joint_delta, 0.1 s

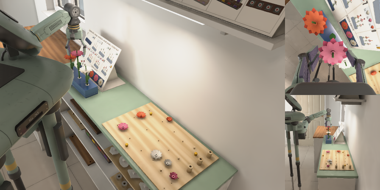R joints -57 110 71 77 73 111 131, 747 144 244, 1 0 -100, 37 -93 0, 79. Torso joints 613. Base. Camera -362 -563 878, 78 19 -59, 29 -95 7

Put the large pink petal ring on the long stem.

R498496502506502496498496 B500500500
